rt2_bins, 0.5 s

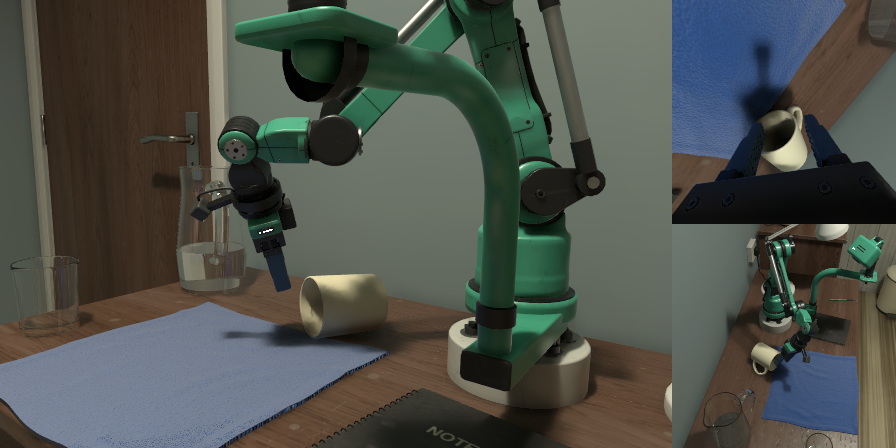R 273 82 96, 14 -46 -88, 71 -56 41, 43. Camera -166 543 248, 60 -79 -15, -80 -60 1

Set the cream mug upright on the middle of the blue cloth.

0 128 126 115 68 146 133 111
